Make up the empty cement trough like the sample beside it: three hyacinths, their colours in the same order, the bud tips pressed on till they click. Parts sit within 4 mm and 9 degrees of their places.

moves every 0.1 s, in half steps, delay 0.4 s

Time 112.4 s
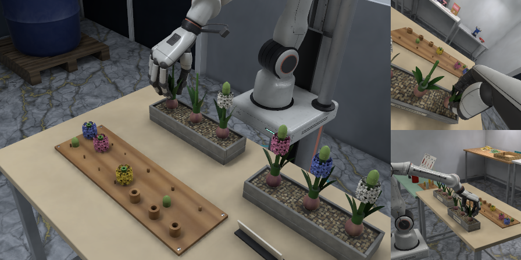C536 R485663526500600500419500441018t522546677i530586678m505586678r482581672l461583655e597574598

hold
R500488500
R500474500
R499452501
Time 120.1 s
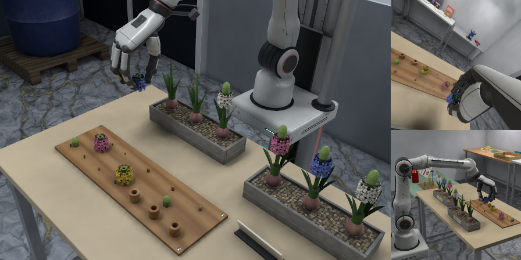C536 R464640504499600500418499443030t521541676i530592677m506592677r482587673l461590655e573572585

R579464513500488497500
R567470509500492497500
R545480505501496496500
R527490504
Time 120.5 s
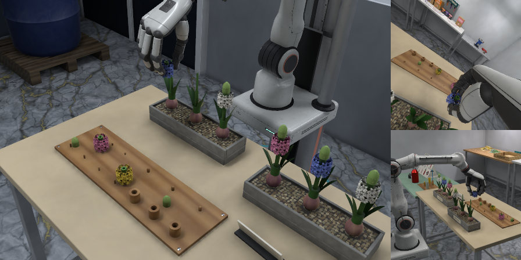C536 R484630507499600500427499432030t521541676i530592677m506592677r482587673l461590655e587573594

R511496503
R504498501
hold
hold
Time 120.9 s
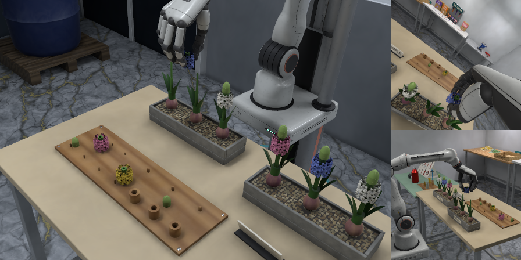C536 R497625509499600500430499429030t522541676i530592677m506592677r482587673l461590655e595575602

hold
hold
hold
hold
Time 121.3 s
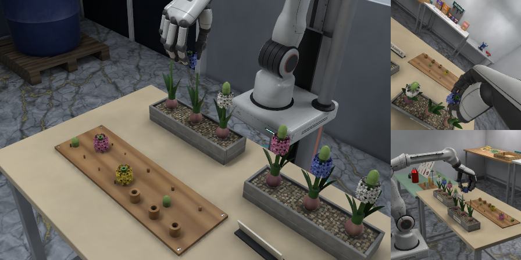C536 R498624509500600500430500429030t522541676i530592677m506592677r482587673l461590655e596575603

hold
R499500501
hold
R499500501
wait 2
R510500498
R518502496
R528508494
R531514494
R521516495
